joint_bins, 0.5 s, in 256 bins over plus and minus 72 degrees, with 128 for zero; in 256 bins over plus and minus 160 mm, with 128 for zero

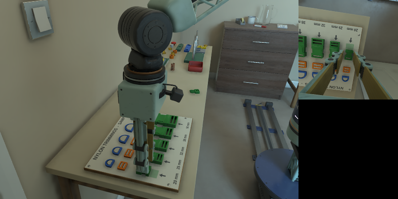R joints -45 57 59 0 64 45, 740 723 56, 0 0 -100, -1 100 0, 35. Torso joints 21. Camera 605 1147 484, 24 -84 -48, -96 -28 1

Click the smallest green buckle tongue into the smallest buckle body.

133 116 152 129 116 118 56 128
